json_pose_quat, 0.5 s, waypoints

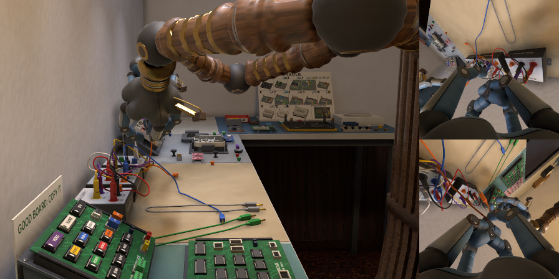R 655 -52 248, 3 78 -62, 2 62 78, 0, tips 0 21 145, 8 -1 175, 0 -24 104, -9 0 175. L 652 70 192, 12 -68 -72, -26 68 -69, 0, tips 0 -20 149, 20 0 179, 0 25 106, -20 0 179. Base. Camera 581 1174 383, -6 -98 -18, -100 6 0
{"right": {"position": [0.655, -0.052, 0.248], "rotation": [0.009, 0.018, 0.900, 0.436], "gripper": 0.000, "thumb": [0.000, 0.021, 0.145], "index": [0.008, -0.001, 0.175], "middle": [0.000, -0.024, 0.104], "ring": [-0.009, 0.000, 0.175]}, "left": {"position": [0.652, 0.070, 0.192], "rotation": [0.007, -0.146, 0.916, -0.374], "gripper": 0.000, "thumb": [0.000, -0.020, 0.149], "index": [0.020, 0.000, 0.179], "middle": [0.000, 0.025, 0.106], "ring": [-0.020, 0.000, 0.179]}, "base": [0.000, 0.000, 0.000]}

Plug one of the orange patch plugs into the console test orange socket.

{"right": {"thumb": [0.000, 0.026, 0.141], "index": [0.001, -0.001, 0.170], "middle": [0.000, -0.024, 0.108], "ring": [-0.001, 0.000, 0.170]}, "left": {"position": [0.647, 0.024, 0.194], "rotation": [-0.061, -0.087, 0.851, -0.515], "thumb": [0.000, -0.026, 0.140], "middle": [0.000, 0.025, 0.114]}}
